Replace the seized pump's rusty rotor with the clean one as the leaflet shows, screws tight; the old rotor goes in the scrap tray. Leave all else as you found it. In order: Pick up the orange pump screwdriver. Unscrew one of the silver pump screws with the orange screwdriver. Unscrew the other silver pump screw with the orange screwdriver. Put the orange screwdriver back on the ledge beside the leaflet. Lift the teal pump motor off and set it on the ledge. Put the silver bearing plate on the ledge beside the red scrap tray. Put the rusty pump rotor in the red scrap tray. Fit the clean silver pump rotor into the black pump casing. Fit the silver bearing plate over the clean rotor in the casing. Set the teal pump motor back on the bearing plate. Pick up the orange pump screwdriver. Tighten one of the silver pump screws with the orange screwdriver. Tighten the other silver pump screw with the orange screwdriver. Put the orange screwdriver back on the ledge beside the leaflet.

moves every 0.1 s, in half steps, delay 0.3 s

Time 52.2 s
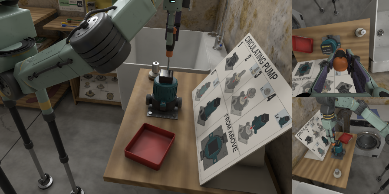C537 R523568425499600500553501585031e477543356

R517506498501614498500e505504504
R520508488500612500500e505512497
R521504473500614500500e495498491
R520502462500616500500e495504483
R521498448500614500500e489500476
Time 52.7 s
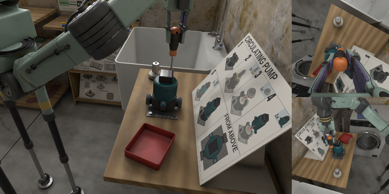C537 R527569426500600500600500499031e477541358

R520498439500614500500e482496471
R515496436500616500500e483500466
R508494435498612499500e478496467
R501494437500612500500e479500465
R494494439500616500500e475496464
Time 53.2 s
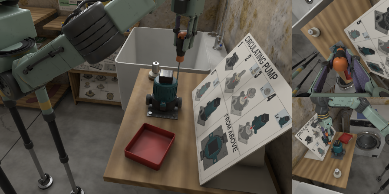C537 R532569413500600500550500413031e474541352

R486494450500612500500e476496466
R480494458499612502500e474494469
R472496468499612502500e478502470
R467496474499614502500e471494472
R462498480500614500500e472498470
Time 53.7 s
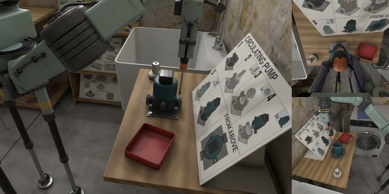C537 R530568399500600500453500412031e467540343

R458500485500610500500e475506470
R460506489500602500500e480508471
R465510493500584503500e473494479
R477508497500552503500e479490488
hold
